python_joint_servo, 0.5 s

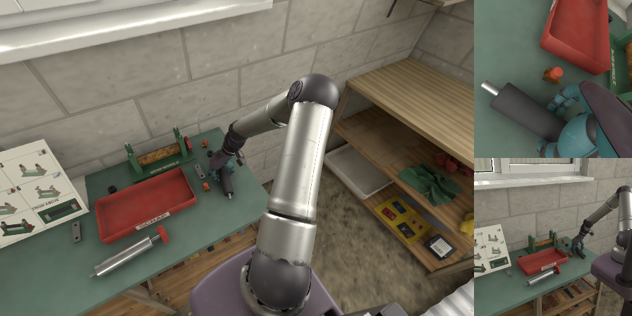R joints 44 60 33 93 -5 37 -96, 508 -94 25, -6 -20 -98, 25 95 -21, 44, tips 15 18 124, 24 77 125, 6 77 125, -10 42 57, -22 41 51. Torso joints 763. Base. Camera 10 116 803, 55 -30 -78, -47 -88 0
arm.servo_j([0.761, 1.039, 0.569, 1.625, -0.089, 0.639, -1.667])
arm.gripper.move(0.044)
arm.move_thumb(0.015, 0.018, 0.124)
arm.move_index(0.024, 0.077, 0.125)
arm.move_middle(0.006, 0.077, 0.125)
arm.move_ring(-0.010, 0.042, 0.057)
arm.move_little(-0.022, 0.041, 0.051)
torso.move(0.763)
base.move(0.000, 0.000, 0.000)

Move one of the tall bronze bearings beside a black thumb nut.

arm.servo_j([0.719, 0.919, 0.661, 1.637, -0.051, 0.669, -1.626])
arm.gripper.move(0.052)
arm.move_thumb(0.015, 0.012, 0.124)
arm.move_index(0.024, 0.080, 0.125)
arm.move_middle(0.006, 0.080, 0.125)
arm.move_ring(-0.010, 0.040, 0.066)
arm.move_little(-0.021, 0.039, 0.057)
